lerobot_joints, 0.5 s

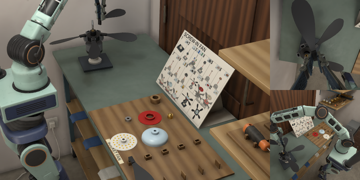R joints -21 47 33 61 -24 79 30, 521 376 290, -1 -1 -100, 35 -94 1, 15. Torso joints 434. Base. Camera -299 -1432 1122, 41 73 -54, 87 -49 -1
{"j1.pos": -21.3, "j2.pos": 47.3, "j3.pos": 32.7, "j4.pos": 60.6, "j5.pos": -24.0, "j6.pos": 78.8, "j7.pos": 29.6, "grip.pos": 11, "t1.pos": 434.2, "forward.pos": 0.0, "left.pos": 0.0, "turn_left.pos": 0.0}

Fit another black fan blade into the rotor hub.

{"j1.pos": -29.4, "j2.pos": 59.2, "j3.pos": 31.8, "j4.pos": 44.6, "j5.pos": -27.4, "j6.pos": 81.3, "j7.pos": 21.6, "grip.pos": 0, "t1.pos": 434.2, "forward.pos": -0.2, "left.pos": 0.2, "turn_left.pos": 0.0}
